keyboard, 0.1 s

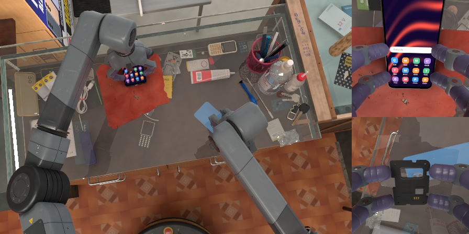R 184 1036 145, 0 100 0, -56 0 83, 45, tips 22 -32 156, 22 32 156, -22 32 156, -22 -33 156. L -136 1012 367, 0 100 0, 98 0 22, 56, tips 22 37 170, 22 -39 171, -22 -39 171, -22 40 171. Camera 1952, 1 98 20, 100 -1 0

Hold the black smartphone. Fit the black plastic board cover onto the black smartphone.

R> x17 thumb 0 1 0 index 0 -2 0 middle 0 -2 0 ring 0 2 0 L> x15 thumb 0 -1 0 index 0 1 0 middle 0 2 0 ring 0 -1 0
